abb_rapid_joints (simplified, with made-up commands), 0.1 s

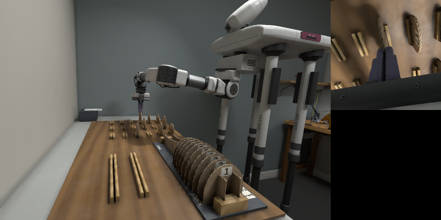R joints -11 98 91 96 82 88 4, 657 -327 97, -1 0 -100, -100 0 1, 3. Torso joints 614. Base. Camera 842 786 286, -31 -94 -16, -95 30 5
MoveAbsJ [-10.5,98.1,90.6,96.5,81.7,88.3,4.2], v10, fine, tool0;
g_MoveTo 2.7;
Set_torso [614.2];
Set_base [0.0,0.0,0.0];

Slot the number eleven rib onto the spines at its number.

MoveAbsJ [-11.2,101.2,87.3,95.9,78.2,91.3,4.4], v200, fine, tool0;
g_MoveTo 0.0;
Set_base [0.0,-0.1,0.0];
